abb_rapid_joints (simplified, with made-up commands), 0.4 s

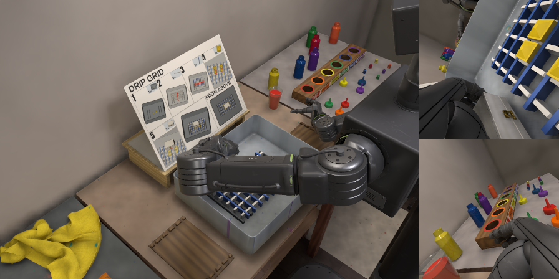R joints 10 50 -56 103 141 81 8, 485 -347 75, 94 0 -34, 0 -100 0, 81, tips 13 -10 103, 18 89 104, 4 90 106, -10 90 102, -24 88 85. L joints 74 32 -115 86 103 -16 -60, 514 51 47, 31 -6 -95, 3 100 -5, 81, tips 12 11 103, 18 -90 104, 3 -86 106, -10 -85 102, -23 -82 89. Torso joints 804. Base. Camera -99 756 1060, 50 -51 -70, -71 -70 0
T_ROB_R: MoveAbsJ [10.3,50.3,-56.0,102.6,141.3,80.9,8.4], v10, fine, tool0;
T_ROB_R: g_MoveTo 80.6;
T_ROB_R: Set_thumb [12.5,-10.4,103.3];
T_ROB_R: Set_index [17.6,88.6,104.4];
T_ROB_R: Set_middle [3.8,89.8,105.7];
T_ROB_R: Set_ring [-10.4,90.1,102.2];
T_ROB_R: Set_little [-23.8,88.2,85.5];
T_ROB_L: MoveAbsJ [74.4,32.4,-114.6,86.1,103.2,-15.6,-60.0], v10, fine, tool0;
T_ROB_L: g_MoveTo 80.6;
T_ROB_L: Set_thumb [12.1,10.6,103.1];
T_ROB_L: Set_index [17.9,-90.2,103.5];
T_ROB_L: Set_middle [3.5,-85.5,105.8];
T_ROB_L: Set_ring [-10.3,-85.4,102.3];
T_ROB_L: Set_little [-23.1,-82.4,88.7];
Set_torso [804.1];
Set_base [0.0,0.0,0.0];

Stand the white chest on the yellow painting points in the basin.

T_ROB_R: MoveAbsJ [10.3,50.3,-56.0,102.7,141.3,81.0,8.4], v10, fine, tool0;
T_ROB_R: Set_thumb [12.6,-9.7,103.7];
T_ROB_R: Set_index [16.9,88.4,104.4];
T_ROB_R: Set_middle [3.8,90.0,105.6];
T_ROB_R: Set_ring [-10.2,89.6,102.1];
T_ROB_R: Set_little [-23.6,88.6,85.9];
T_ROB_L: MoveAbsJ [78.8,33.4,-117.6,90.4,99.6,-14.7,-53.3], v50, fine, tool0;
T_ROB_L: g_MoveTo 68.2;
T_ROB_L: Set_thumb [12.2,-3.8,106.3];
T_ROB_L: Set_index [17.8,-82.5,106.0];
T_ROB_L: Set_middle [3.5,-84.0,106.0];
T_ROB_L: Set_ring [-10.3,-83.1,102.3];
T_ROB_L: Set_little [-23.9,-83.3,88.2];
Set_base [0.1,0.0,0.0];
